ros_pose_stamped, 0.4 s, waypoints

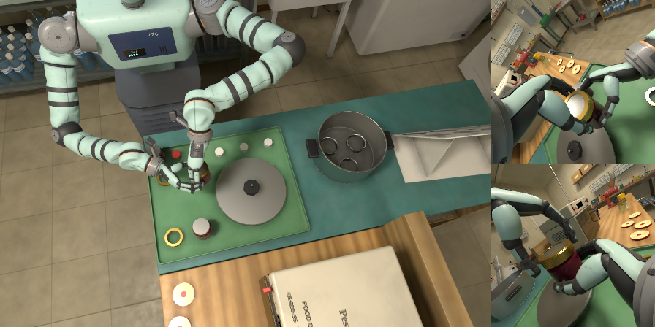R 522 97 160, -8 97 -21, 100 9 0, 51, tips 13 7 104, 17 71 105, 3 72 105. L 522 99 203, -3 2 -100, -96 28 3, 66, tips 12 0 104, 18 -78 106, 3 -79 106. Base. Camera 896 135 1085, -38 11 -92, 20 98 3
right_pose: {position: {x: 0.5224, y: 0.0975, z: 0.1597}, orientation: {x: -0.526, y: -0.573, z: -0.425, w: 0.463}}
right_gripper: {position: 0.0515}
right_thumb: {thumb_x: 0.0125, thumb_y: 0.0074, thumb_z: 0.1044}
right_index: {index_x: 0.0175, index_y: 0.0712, index_z: 0.1052}
right_middle: {middle_x: 0.0033, middle_y: 0.0717, middle_z: 0.1052}
left_pose: {position: {x: 0.5225, y: 0.0988, z: 0.2028}, orientation: {x: 0.599, y: -0.801, z: -0.015, w: 0.006}}
left_gripper: {position: 0.0663}
left_thumb: {thumb_x: 0.0123, thumb_y: 0.0002, thumb_z: 0.1044}
left_index: {index_x: 0.0180, index_y: -0.0784, index_z: 0.1055}
left_middle: {middle_x: 0.0031, middle_y: -0.0789, middle_z: 0.1056}
base: {forward: 0.0000, left: 0.0000, turn_left: 0.000}

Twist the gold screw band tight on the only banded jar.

right_pose: {position: {x: 0.5224, y: 0.0969, z: 0.1602}, orientation: {x: -0.526, y: -0.573, z: -0.425, w: 0.463}}
right_gripper: {position: 0.0368}
right_thumb: {thumb_x: 0.0160, thumb_y: 0.0425, thumb_z: 0.0963}
right_index: {index_x: 0.0169, index_y: 0.0500, index_z: 0.1019}
right_middle: {middle_x: 0.0033, middle_y: 0.0585, middle_z: 0.1030}
left_pose: {position: {x: 0.5243, y: 0.0986, z: 0.2039}, orientation: {x: 0.863, y: -0.505, z: -0.018, w: -0.007}}
left_thumb: {thumb_x: 0.0124, thumb_y: 0.0010, thumb_z: 0.1044}
left_index: {index_x: 0.0180, index_y: -0.0783, index_z: 0.1055}
left_middle: {middle_x: 0.0031, middle_y: -0.0791, middle_z: 0.1056}
base: {forward: 0.0000, left: -0.0002, turn_left: 0.000}
